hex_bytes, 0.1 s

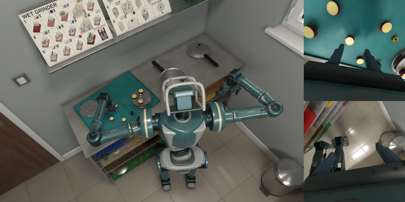R 447 1304 921, 0 100 0, 100 0 7, 110. L -407 1412 867, 1 100 0, 70 -1 72, 54. Base. Camera 1498, -6 82 56, 100 7 0

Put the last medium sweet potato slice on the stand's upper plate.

8008008008008008000008016D983980080080081E800800800
